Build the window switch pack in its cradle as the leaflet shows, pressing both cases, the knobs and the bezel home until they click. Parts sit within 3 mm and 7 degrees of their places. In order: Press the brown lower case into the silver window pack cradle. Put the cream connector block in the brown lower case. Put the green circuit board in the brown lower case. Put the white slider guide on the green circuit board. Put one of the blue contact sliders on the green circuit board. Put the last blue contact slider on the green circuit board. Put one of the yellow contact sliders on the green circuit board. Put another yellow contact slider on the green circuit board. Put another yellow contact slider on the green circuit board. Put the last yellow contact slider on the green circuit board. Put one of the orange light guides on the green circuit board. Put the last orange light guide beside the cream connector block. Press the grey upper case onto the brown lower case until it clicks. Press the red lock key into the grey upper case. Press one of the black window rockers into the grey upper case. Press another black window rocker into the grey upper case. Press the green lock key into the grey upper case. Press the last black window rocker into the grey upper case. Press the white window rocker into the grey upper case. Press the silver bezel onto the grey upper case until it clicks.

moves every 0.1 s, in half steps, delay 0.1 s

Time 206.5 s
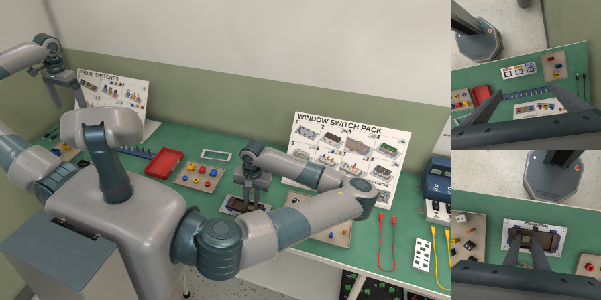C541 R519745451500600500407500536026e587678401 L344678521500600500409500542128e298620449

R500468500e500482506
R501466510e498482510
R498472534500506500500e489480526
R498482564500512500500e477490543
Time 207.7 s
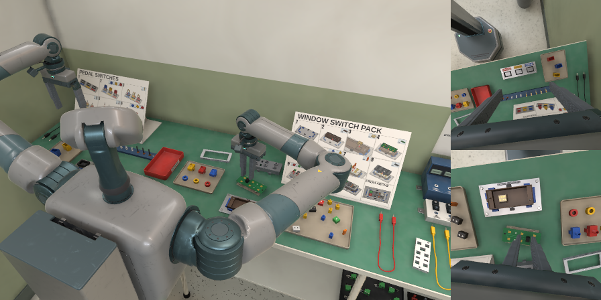C541 R517737485500600499420500559026e574673422 L344679521500600500409500542128e298620449

hold
hold
hold
R501510501
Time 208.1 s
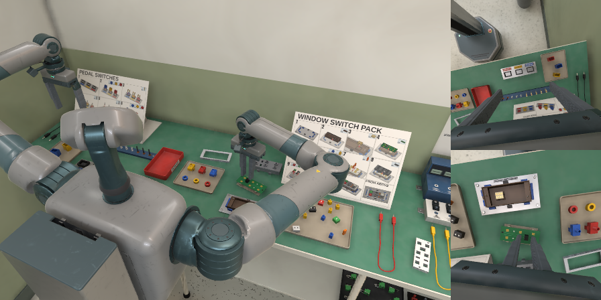C541 R517738487500600500420500560026e573674423 L344678521500600500409500542128e298620449

R503524503
R503536503
R501538501501498499500
R499530499
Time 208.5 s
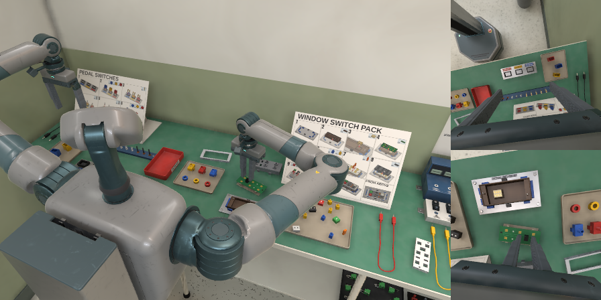C541 R517742487500600500420500560026e573676423 L344678521500600500409500542128e298620449

R500520497
R500508497501500501500
hold
hold
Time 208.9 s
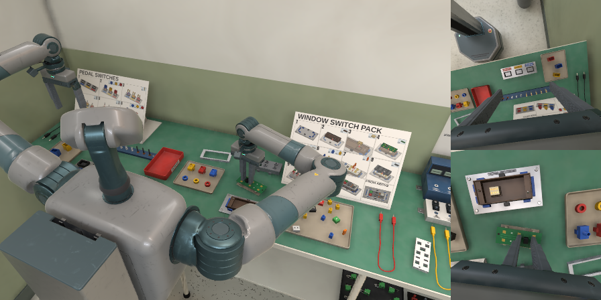C541 R517746487501600500420500560026e572678423 L344678521500600500409500542128e298620449

R500498497500500500481
hold
hold
hold
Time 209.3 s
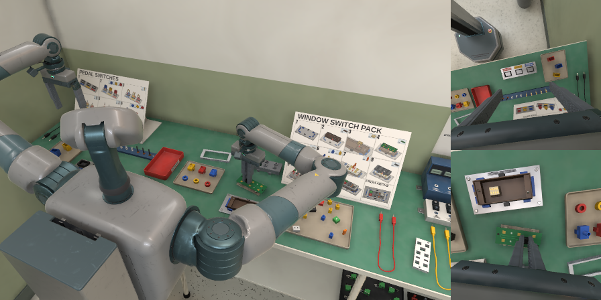C541 R517746487500600500420500560011e572678422 L344678521500600500409500542128e298620449

R501494499500500500496
R501474499
R500454494
R497448481500498500500e506466500
R492458464500496500500
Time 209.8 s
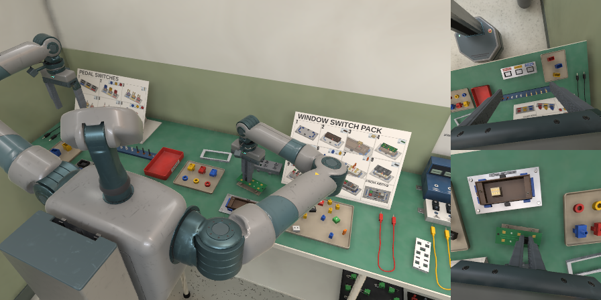C541 R517743487500600500420500560011e573677423 L344678521500600500409500542128e298620449

R487472441500490500500
R481482420500482500500
R479490403499474501500
R476496393499472501500
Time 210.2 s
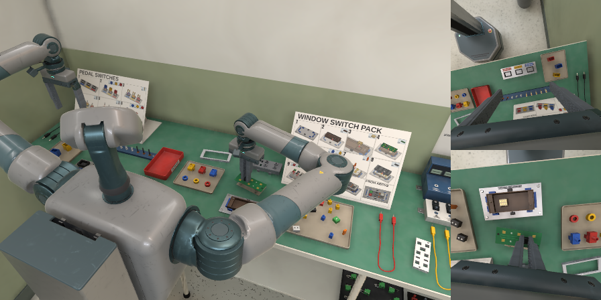C541 R514737479501600501417500555011e576673420 L344678521500600500409500542128e298620449

R477500394499472501500
R478504401499474501500
R484508426497480500500
R488512448
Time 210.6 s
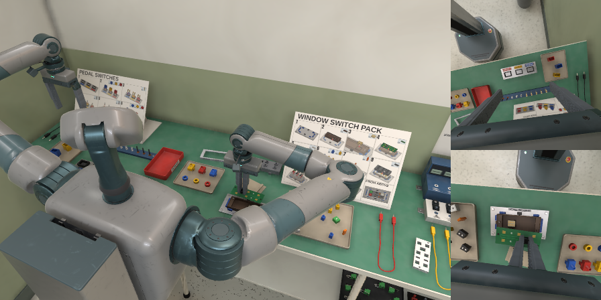C541 R510737462500600502409499541011e581674413 L344678520500600500409500542128e298620449

R494510473
hold
hold
hold
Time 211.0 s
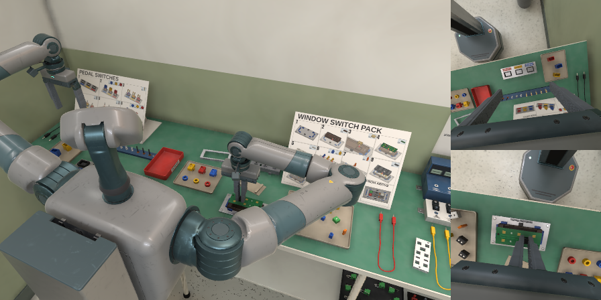C541 R509739455500600500407500536011e582675412 L344678521500600500409500542128e298620449

R501504499
R500508497
R500512497
R500512497
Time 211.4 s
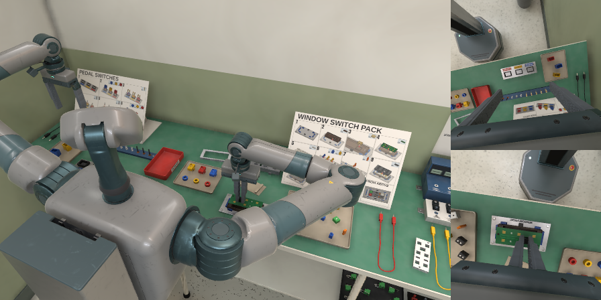C541 R509739455500600500407500536011e581676411 L344678521500600500409500542128e298620449

R500512497
R501512499
R501514499
R501514499
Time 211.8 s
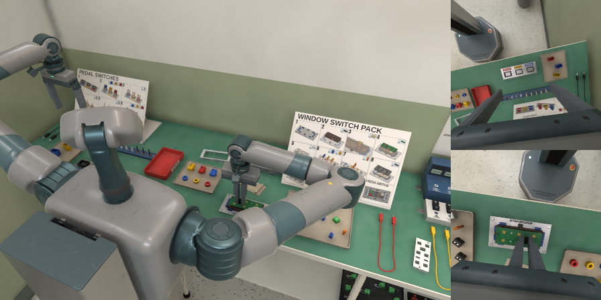C541 R509742455500600500407500536011e581677411 L344678521500600500409500542128e298620449

hold
hold
hold
hold
R501500499501500501510
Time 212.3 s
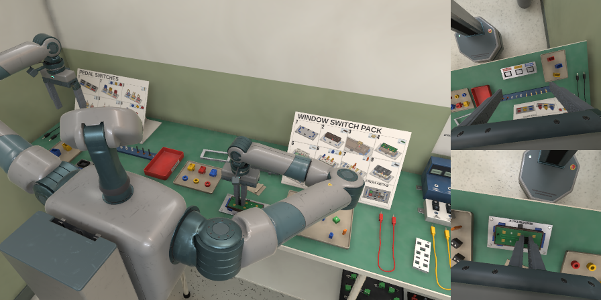C541 R509744455500600500407500536011e581678411 L344678521500600500409500542128e298620449

R501500499501500501507
hold
R500498497
R500490497
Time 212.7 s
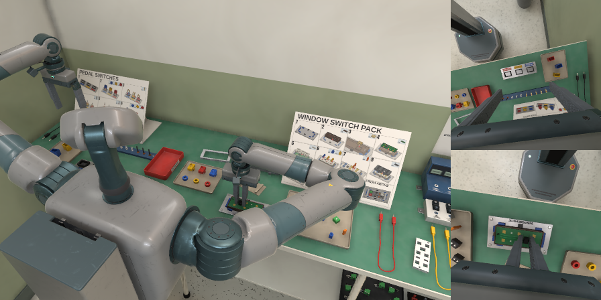C541 R509744455499600500407499536018e582679411 L344678521500600500409500542128e298620449

R500476497
R500466497e500474506
R500466497
R504464496
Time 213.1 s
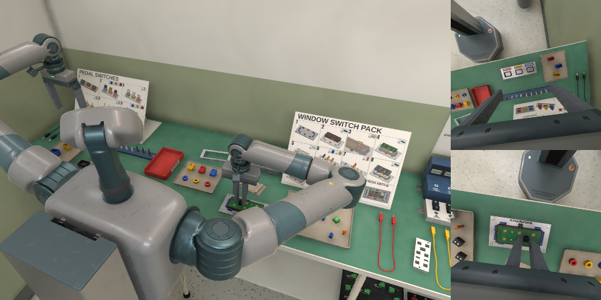C541 R509740455499600501407499536018e582677411 L344678521500600500409500542128e298620449

R509456495
R536450486
R572454472
R611470459500502500540
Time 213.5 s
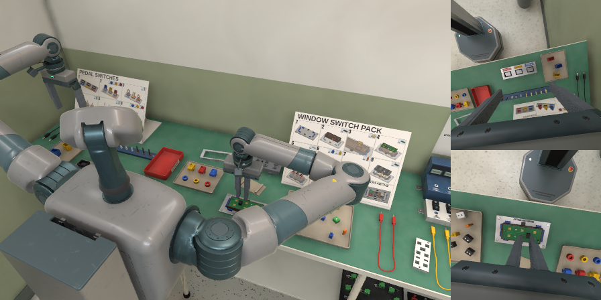C541 R510734455500600501407499536018e583672410 L344678521500600500409500542128e298620449

R639484447500504500540
R653494442500504500532
R659498440499504499500
R657498441e541484352
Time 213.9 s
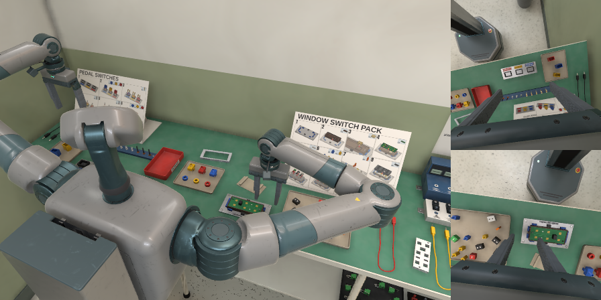C541 R535730446499600501407499538062e594669388 L344678520500600500409500542128e298620449

R657498441499504499500
R657498441
R659498440501504499500
R659500440501504499500
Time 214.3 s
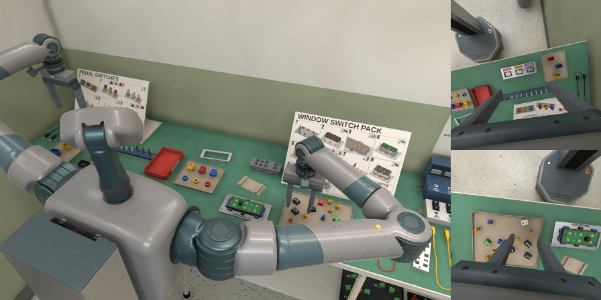C541 R563730436499600500408499539062e600667362 L344678521500600500409500542128e298620449

R659500440500506497500
R659500440499506499500
R657498441
R657498441500504497500
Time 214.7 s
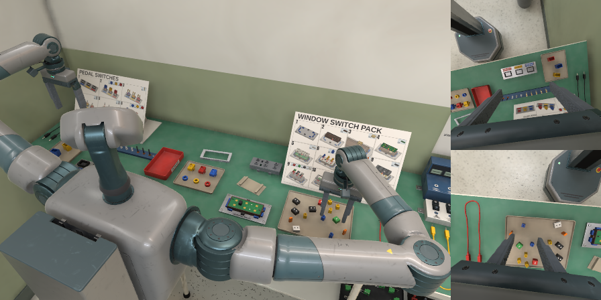C541 R587730427499600501409499542062e601665342 L344678520500600500409500542128e298620449

R659498443500504497500e495488453
R659498443500506497500
R659498443
R656498443500504497500
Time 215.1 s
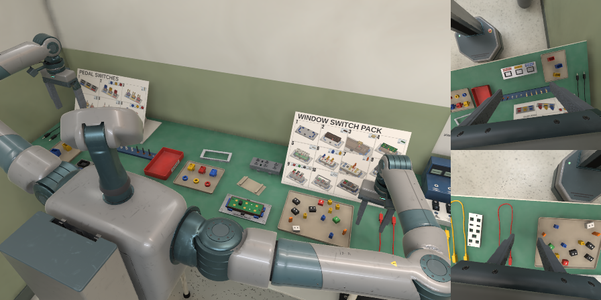C541 R615730417499600501410499544062e599664333 L344678520500600500409500542128e298620449

R657500441500504497500
R654506444
R644518448500504497500
R617532459
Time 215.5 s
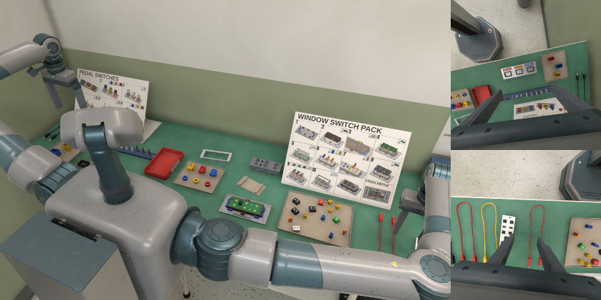C541 R645731406498600501411498546062e599664333 L344678520500600500409500542128e298620450

R575544473
R537540488
R513526496
hold
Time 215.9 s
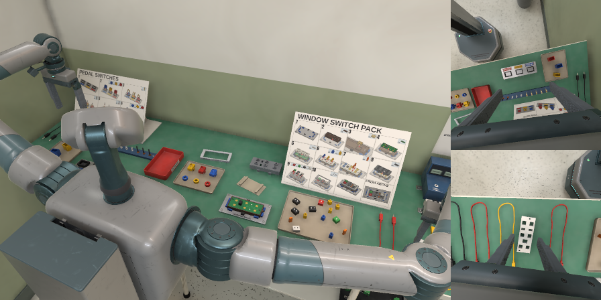C541 R658737401498600501412498547062e600666338 L344678520500600500409500542128e298620449

hold
hold
hold
hold
hold
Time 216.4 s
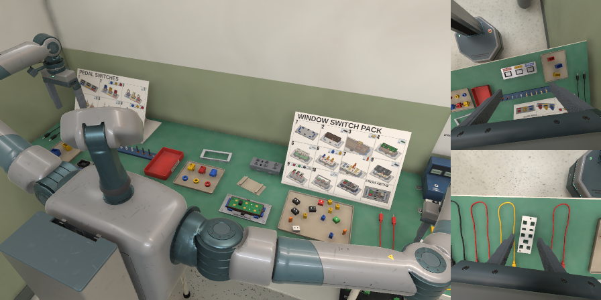C541 R659738401500600501412499547062e600667339 L344678520500600500409500542128e298620449

R496498501
hold
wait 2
R497518500e502500509
R497536500499502499500e500502506
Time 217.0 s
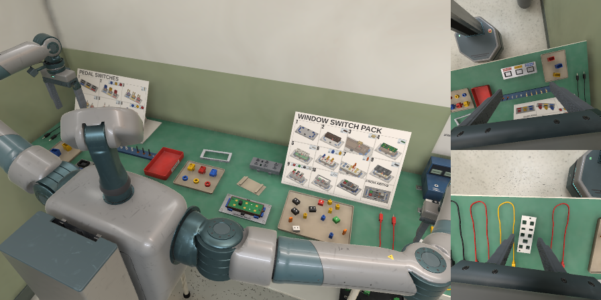C541 R658738401500600501412499547062e600667339 L344678520500600500409500542128e298620449

R497552500
R499552499
R499540499
R499524499
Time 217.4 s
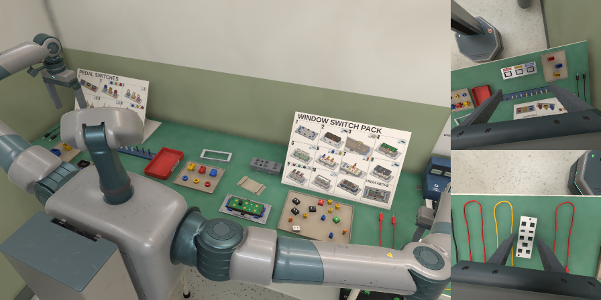C541 R658746401500600500412500548062e600668340 L344678520500600500409500542128e298620449

hold
hold
hold
R499498499500500500475
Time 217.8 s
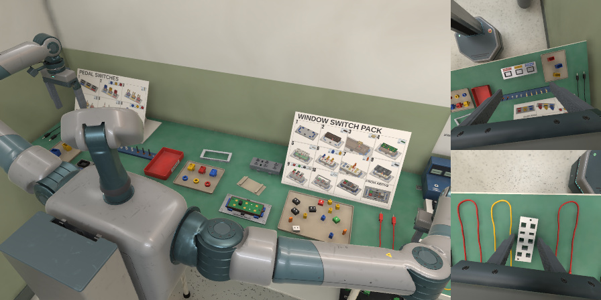C541 R658749401500600500412500548062e600669340 L344678520500600500409500542128e298620449

hold
hold
hold
R499494499500500500492
R499470499
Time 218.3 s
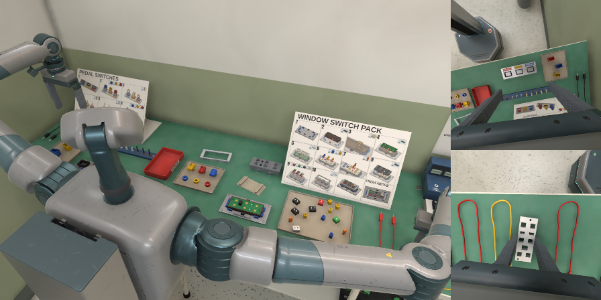C541 R658749401500600500412500548044e600669340 L344678520500600500409500542128e298620449

R494442500500498500500
R478414506500494500500
R452404516500486500500
R414418530500476500500
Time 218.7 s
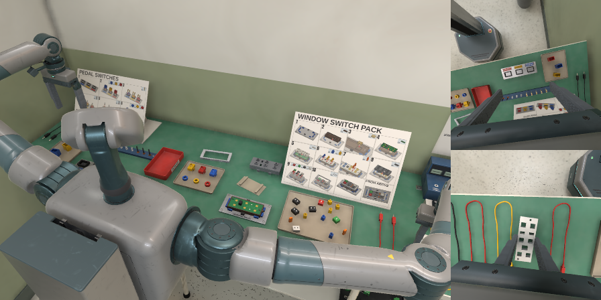C541 R656740402500600500411500546044e600667338 L344678520500600500409500542128e298620449

R376444542500466500500
R350472552500456503500
R339490554500452503500
R337498556500448503500e503496506
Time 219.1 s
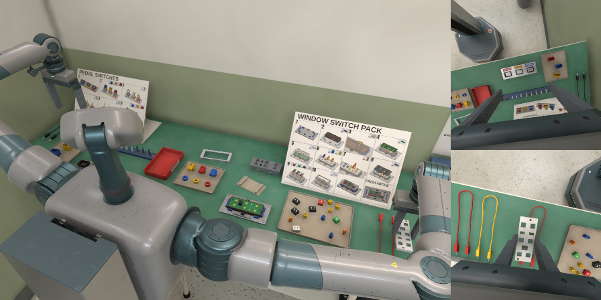C541 R639731408502600500405502530044e599664332 L344678520500600500409500542128e298620449

R336500554500444503500
R334500555500442503500
R334500555498440504500
R334500558498438504500
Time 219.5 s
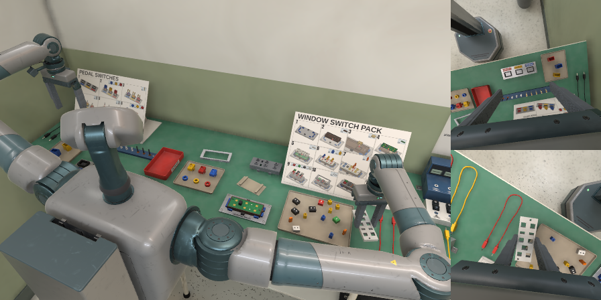C541 R608730419502600500400502494044e600664333 L344678520500600500409500542128e298620450

R336500557500436503500
R336500557500436503500e505508589
R334500555500438503500e504506599
R336500557500438503500e498506617
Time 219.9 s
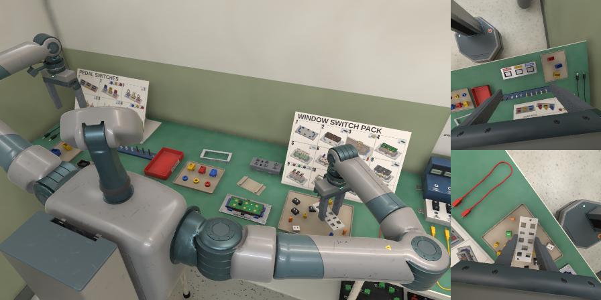C541 R580730430501600500410501457044e601666345 L344678521500600500409500542128e298620450

R336500557500438503500e492510628
R336498557500440503500e482512644
R337498556500444503500e474508647
R339498554500448503500
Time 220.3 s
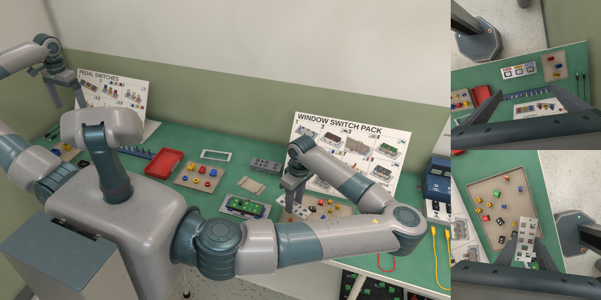C541 R551730440501600500431500428044e600667367 L344678521500600500409500542128e298620450

R340502553501452501500
R346510550501456501500
R359522547501462501500
R398536533500472503500
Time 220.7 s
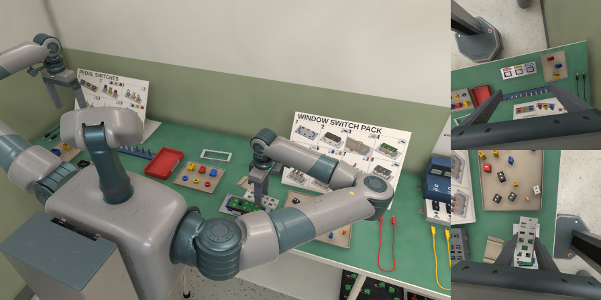C541 R524732450501600500454500411044e592669394 L344678521500600500409500542128e298620449

R440542520501482501500
R476534506
hold
hold
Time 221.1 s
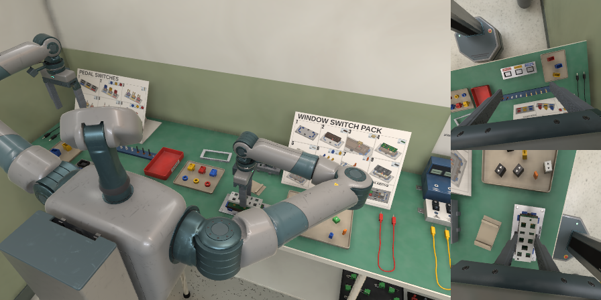C541 R513738453500600500464500407044e585674407 L344678521500600500409500542128e298620449

hold
hold
hold
hold
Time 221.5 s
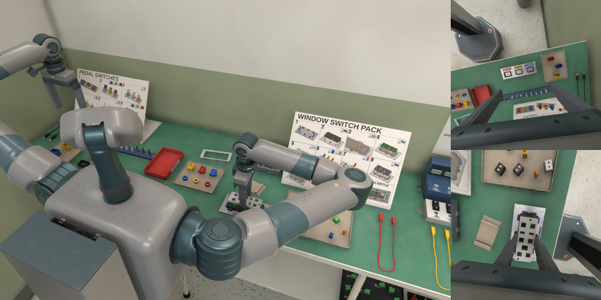C541 R513738454500600500464500407044e585674407 L344678521500600500409500542128e298620449

R504500496
hold
hold
hold
hold
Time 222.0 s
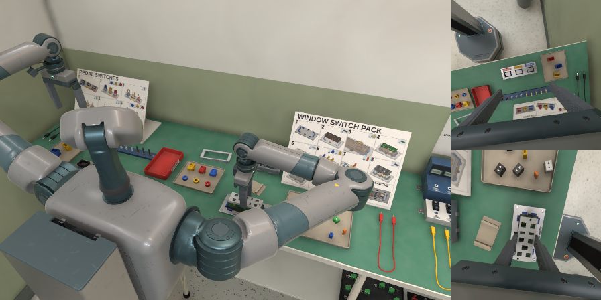C541 R514738453500600500464500407044e585674407 L344678521500600500409500542128e298620449

hold
R500502497
R500508497
R500514497
R501516499
R500516497
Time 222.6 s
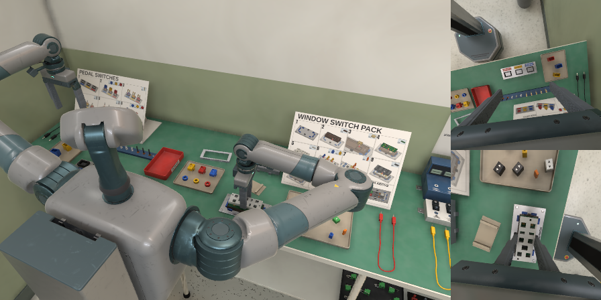C541 R513740453500600500464500407044e585675407 L344678521500600500409500542128e298620449

R500516497
R500516497500500500500
hold
hold
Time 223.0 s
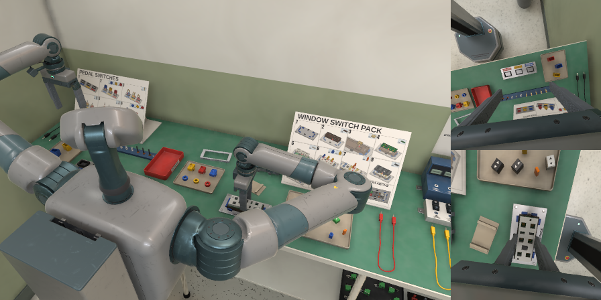C541 R513743453500600500464500407044e585677406 L344678521500600500409500542128e298620449

R501500499
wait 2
R500500497
R500500497500500500510
R500500497500500500508
hold
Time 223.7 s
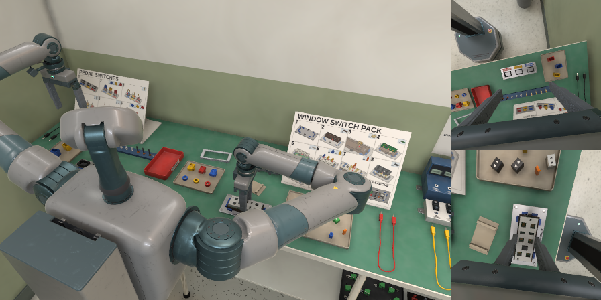C541 R514744453500600500464500407046e585678406 L344678521500600500409500542128e298620449

hold
R500496497
R500484497
R500468497
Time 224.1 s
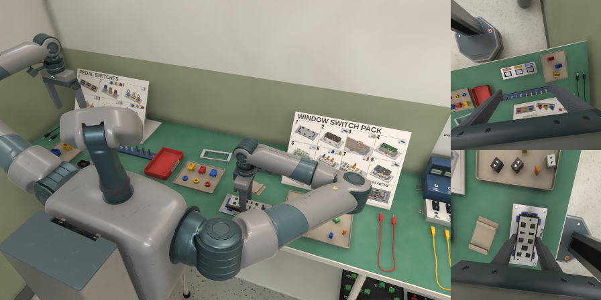C541 R513744453500600500464500407052e584678406 L344678521500600500409500542128e298620449

R501464499
R503468497
R510472496
R522472494500502500500
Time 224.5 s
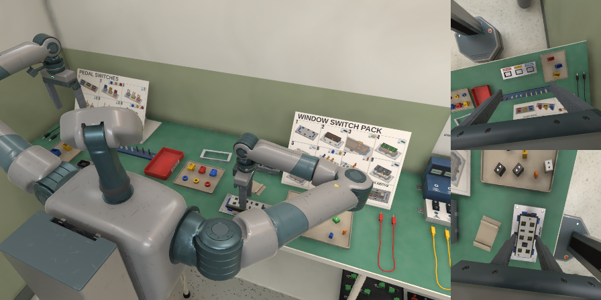C541 R514738453500600500464500407052e585675407 L344678521500600500409500542128e298620449

R554478489500506500500
R590488480500510500468e542482424
R626496475500516500500e554486392
R647498472500520500500e554486375
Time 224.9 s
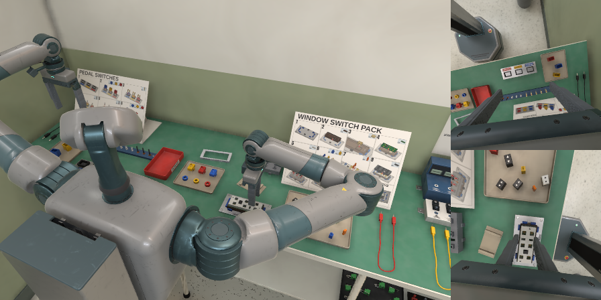C541 R524735452500600500460500408026e589672400 L344679521500600500409500542128e298620449

R657498468500524500500e548490371
R662498467500526500500e537490377
R660498468500528500500e530488384
R660500468501526499500e521486398
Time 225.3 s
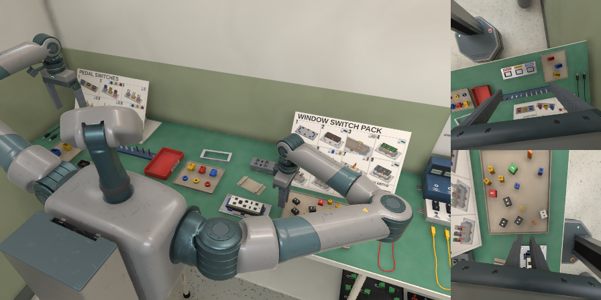C541 R551735447499600500448499415020e597670378 L344678520500600500409500542128e298620449

R653502469500524497500
R640506473500520497500
R606516480
R569522486501508499500
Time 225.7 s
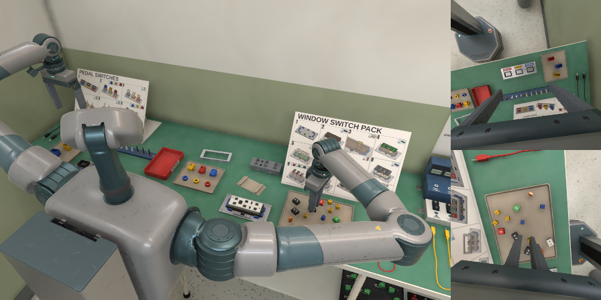C541 R574736442499600500437499422020e600668361 L344678520500600500409500542128e298620449

R533518492
hold
hold
R499500499
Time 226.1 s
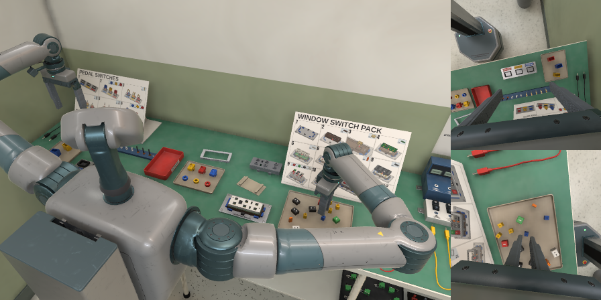C541 R583739440499600500434500424020e601669357 L344678521500600500409500542128e298620449

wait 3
R499498499
R497498500
hold
hold
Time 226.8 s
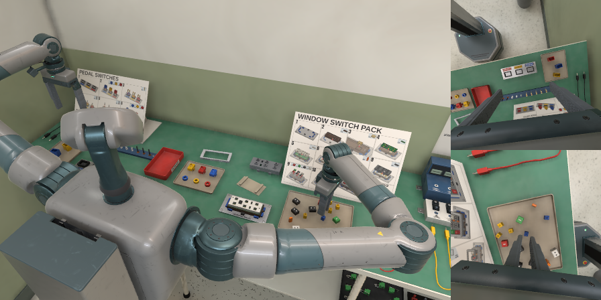C541 R583739441500600500435500424020e601669357 L344678520500600500409500542128e298620449

hold
R501512499500508500500
R501524499500514500500
R501534499500514500500
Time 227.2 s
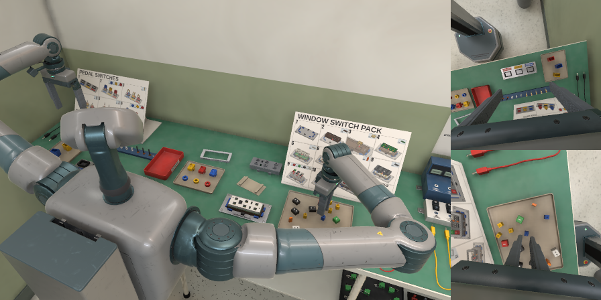C541 R583740441500600500433500426020e601669357 L344678520500600500409500542128e298620449

R500534500
R499526499
R499518499
R500508497500500500500
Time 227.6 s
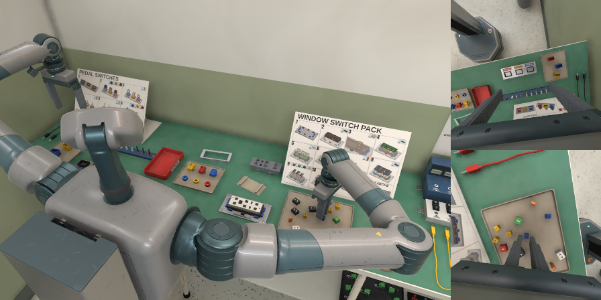C541 R583746441500600500429500429020e600671358 L344678521500600500409500542128e298620449

hold
hold
R500498497500500500486
hold
